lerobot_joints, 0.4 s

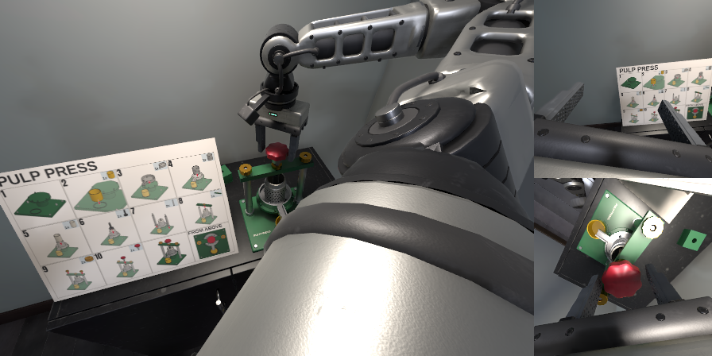R joints 48 105 -54 128 -86 80 -70, 277 -407 232, 1 0 -100, 99 12 1, 65. L joints 38 53 -10 138 -110 70 0, 425 150 423, 69 -61 -39, -72 -63 -30, 110. Torso joints 486. Base. Head -57 47. Camera 83 -67 559, 37 -57 -73, -84 -54 0
{"right_j1.pos": 48.3, "right_j2.pos": 104.9, "right_j3.pos": -54.2, "right_j4.pos": 128.3, "right_j5.pos": -85.5, "right_j6.pos": 79.8, "right_j7.pos": -70.4, "right_grip.pos": 59, "left_j1.pos": 37.5, "left_j2.pos": 53.3, "left_j3.pos": -9.8, "left_j4.pos": 138.4, "left_j5.pos": -109.9, "left_j6.pos": 69.6, "left_j7.pos": 0.1, "left_grip.pos": 100, "t1.pos": 485.7, "forward.pos": 0.0, "left.pos": 0.0, "turn_left.pos": 0.0, "pan.pos": -57.2, "tilt.pos": 46.9}

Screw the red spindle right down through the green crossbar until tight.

{"right_j1.pos": 48.7, "right_j2.pos": 104.7, "right_j3.pos": -54.5, "right_j4.pos": 128.2, "right_j5.pos": -85.5, "right_j6.pos": 80.3, "right_j7.pos": -122.0, "right_grip.pos": 59, "left_j1.pos": 37.5, "left_j2.pos": 53.4, "left_j3.pos": -9.8, "left_j4.pos": 138.5, "left_j5.pos": -110.0, "left_j6.pos": 69.6, "left_j7.pos": 0.1, "left_grip.pos": 100, "t1.pos": 485.8, "forward.pos": 0.0, "left.pos": 0.0, "turn_left.pos": 0.0, "pan.pos": -57.2, "tilt.pos": 46.9}
